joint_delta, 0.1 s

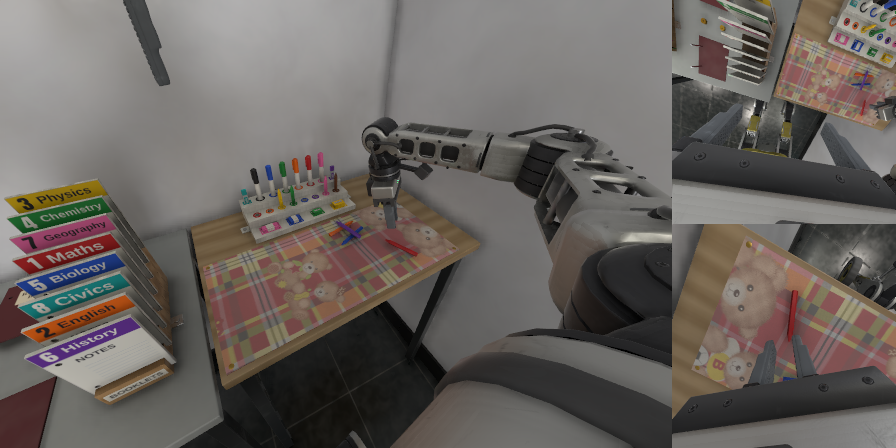R joints 75 66 -80 85 -99 100 -18, 417 -442 71, -22 -13 -97, -58 81 2, 24. L joints 131 1 -96 55 -53 109 -122, 433 -11 420, 0 0 -100, 0 -100 0, 110. Torso joints 337. Base. Head -36 40. Camera 109 -49 459, 62 -45 -64, -58 -81 0

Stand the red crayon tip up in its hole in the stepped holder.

R488483493470515541610500 B500500500 E500499
